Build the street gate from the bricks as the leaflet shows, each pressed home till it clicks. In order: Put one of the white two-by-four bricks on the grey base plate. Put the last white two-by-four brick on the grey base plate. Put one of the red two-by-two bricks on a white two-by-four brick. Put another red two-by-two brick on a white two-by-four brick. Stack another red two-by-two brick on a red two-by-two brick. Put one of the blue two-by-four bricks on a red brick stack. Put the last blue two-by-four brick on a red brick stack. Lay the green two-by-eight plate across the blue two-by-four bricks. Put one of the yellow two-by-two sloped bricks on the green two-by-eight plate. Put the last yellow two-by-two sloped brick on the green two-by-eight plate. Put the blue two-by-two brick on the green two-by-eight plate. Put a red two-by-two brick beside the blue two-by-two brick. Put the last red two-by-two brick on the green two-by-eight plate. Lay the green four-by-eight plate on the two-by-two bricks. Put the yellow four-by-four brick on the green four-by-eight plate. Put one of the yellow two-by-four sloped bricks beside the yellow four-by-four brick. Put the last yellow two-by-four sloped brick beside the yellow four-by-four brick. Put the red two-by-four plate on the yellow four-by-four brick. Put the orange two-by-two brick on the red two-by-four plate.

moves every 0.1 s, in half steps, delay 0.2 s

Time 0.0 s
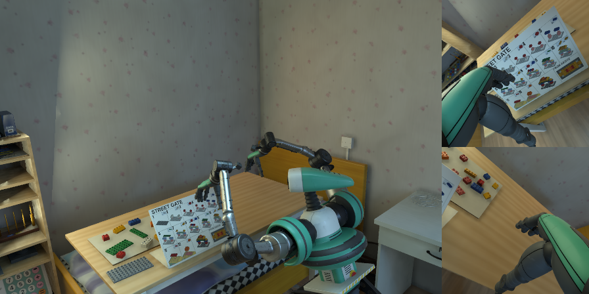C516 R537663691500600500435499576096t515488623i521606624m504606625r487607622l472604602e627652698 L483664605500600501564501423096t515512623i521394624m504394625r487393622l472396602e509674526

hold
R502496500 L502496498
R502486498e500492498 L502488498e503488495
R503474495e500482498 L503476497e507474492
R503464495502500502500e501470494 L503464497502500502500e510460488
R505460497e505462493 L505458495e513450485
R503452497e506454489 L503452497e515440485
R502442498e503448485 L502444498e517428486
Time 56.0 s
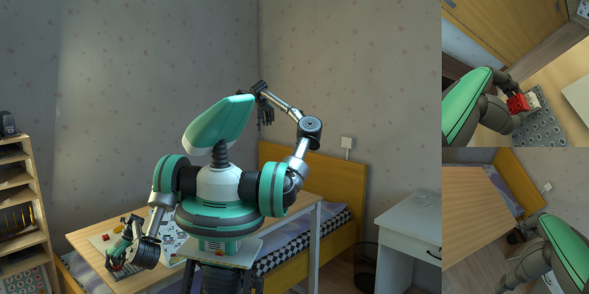C516 R545595672500600500535500594096t515488623i521606624m504606625r487607622l472604602e583584586 L372733594499600500579501561030t515476624i524432626m506431625r490457556l478458551e424678530

Lt500506500i500494500m500494500r500500503l500502502
Lr500501504l500501503
Lt500504501i500496500r500502507l501502506
L500498500l500500504
L500490500r500499503l500500502
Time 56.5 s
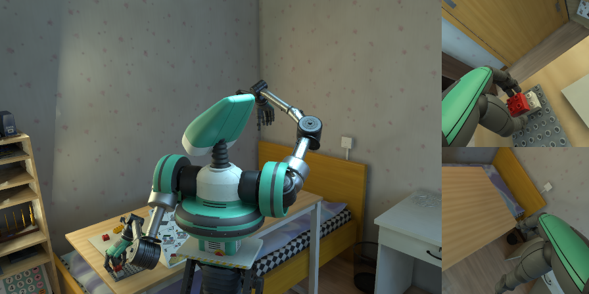C516 R545595671500600500535500594096t515488623i521606624m504606625r487607622l472604602e583584586 L372733594499600500579501561043t515482624i524425625m506424625r490459562l478460556e424678530

L500478500r500500502l500500502
L500468500r500500502
L499464502500502500500e488492496
L494462515500514500500r500501501l501500501e476486495
L486464529500528500500r500501501
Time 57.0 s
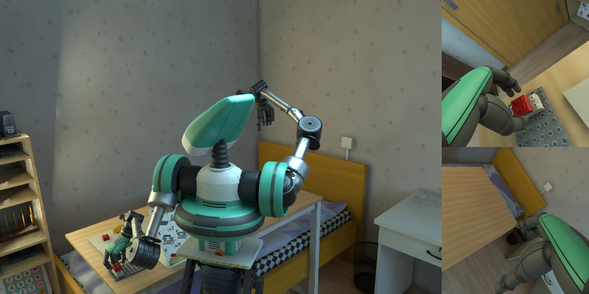C516 R546595671500600500535500594096t515488623i521606624m504606625r487607622l472604602e583584586 L372728594499600500579501561043t515482625i524424625m506424625r490459565l478460558e423677529

L477476548500538500500
L473490560500540500500l500501501
L470498567500542500500
L471498568502542501500
L470500567502542501500e455486524
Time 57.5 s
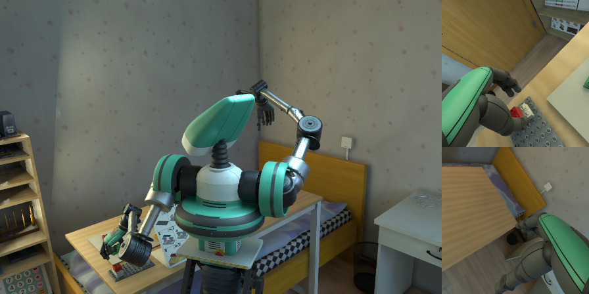C516 R545595671500600500535500594096t515488623i521606624m504606625r487607622l472604602e583584586 L366723607499600500595501532043t515482625i524424625m506424625r490460566l479461560e413674532

L471500566500540500500e454484525
L470500567500540500500e457486528
L471500568503542500500e461486528
L471500568503542500500
L471500566500542500500
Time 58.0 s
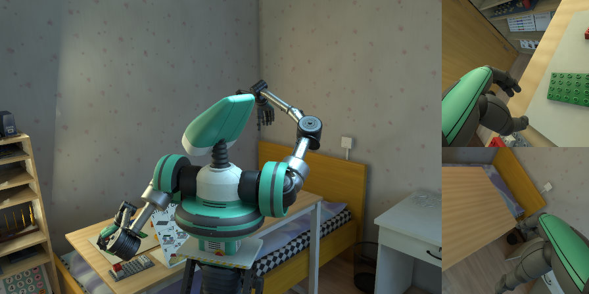C516 R545595671500600500535500594096t515488623i521606624m504606625r487607622l472604602e583584586 L358723624500600500600500497043t515482625i524424625m506424625r490460566l479461560e402671538

L470500567500542500500
L470502567500542500500
L471502568503540500500
L470500567502540501500e464478538
L470500567502540501500e464474541
